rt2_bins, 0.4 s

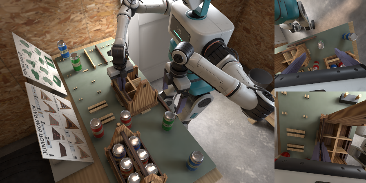R 485 58 124, 0 1 -100, -98 -18 0, 7. L 319 314 276, 0 0 -100, 0 100 0, 128. Base. Camera 631 749 967, -20 -59 -78, -95 32 0

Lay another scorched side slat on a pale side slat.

0 128 128 119 128 128 128 255 128 128 128 128 128 128 0 128 128 128
